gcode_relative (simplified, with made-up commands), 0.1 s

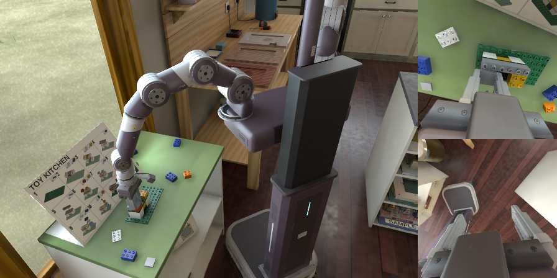R 261 -397 305, 0 0 -100, 0 -100 0, 94. L 70 625 83, 0 0 -100, 80 -60 0, 30. Base. Camera -754 634 945, 74 -30 -60, -41 -91 -5

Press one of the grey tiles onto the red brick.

T2 G91 G1 X0.0 Y0.0 Z0.0 A0.0 B0.0 C0.0 S20.6
